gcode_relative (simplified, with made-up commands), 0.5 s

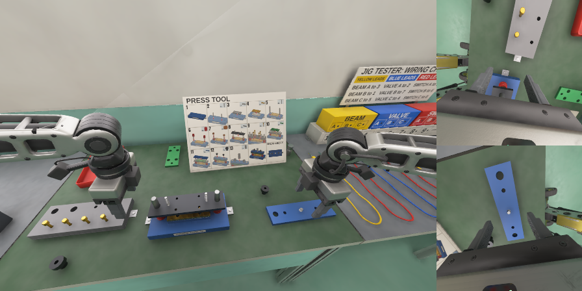R 341 -297 74, 0 0 -100, -100 -3 0, 74. L 366 209 120, 0 16 -99, 100 1 0, 68. Base. Camera 126 -9 476, 78 -8 -62, -10 -99 0

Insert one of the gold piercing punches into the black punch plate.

T2 G91 G1 X-0.6 Y80.4 Z-33.8 A-8.3 B-0.2 C-0.2 S67.7
